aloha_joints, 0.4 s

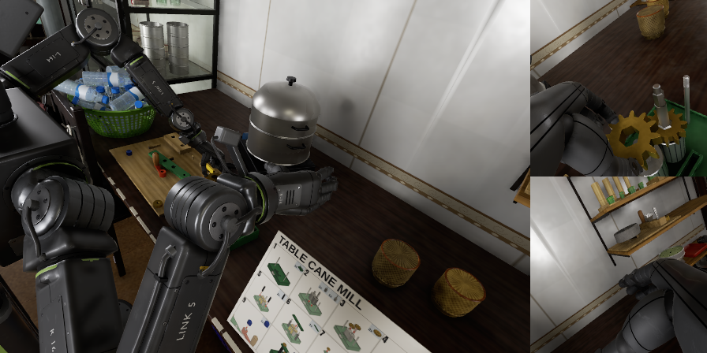R joints 136 124 -81 136 81 -67 92, 341 -443 495, 81 47 -33, 53 -84 10, 81, tips 13 -10 103, 18 89 104, 3 90 105, -11 90 102, -24 88 86. L joints 123 4 -144 101 -5 0 165, 498 -73 187, -20 -28 -94, -80 60 -1, 23, tips 13 -14 105, 13 -63 105, 5 -38 53, -9 -36 47, -18 -35 43. Torso joints 685. Base. Camera -4 -618 752, 66 46 -59, 65 -75 14
[2.154, 0.074, -2.522, 1.757, -0.088, -0.006, 2.879, 0.29, 0.013, -0.014, 0.105, 0.013, -0.063, 0.105, 0.005, -0.038, 0.053, -0.009, -0.036, 0.047, -0.018, -0.035, 0.043, 2.370, 2.158, -1.412, 2.378, 1.417, -1.166, 1.610, 1.00, 0.013, -0.010, 0.103, 0.018, 0.089, 0.104, 0.003, 0.090, 0.105, -0.011, 0.090, 0.102, -0.024, 0.088, 0.086, 0.685, 0.000, 0.000, 0.000]

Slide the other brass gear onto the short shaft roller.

[2.116, 0.009, -2.541, 1.701, -0.051, -0.024, 2.886, 0.11, 0.015, -0.039, 0.098, 0.015, -0.040, 0.098, 0.005, -0.038, 0.052, -0.009, -0.036, 0.046, -0.018, -0.034, 0.043, 2.371, 2.159, -1.411, 2.378, 1.420, -1.166, 1.608, 1.00, 0.013, -0.010, 0.103, 0.018, 0.089, 0.104, 0.003, 0.090, 0.105, -0.011, 0.090, 0.102, -0.024, 0.088, 0.086, 0.685, 0.000, 0.000, 0.000]
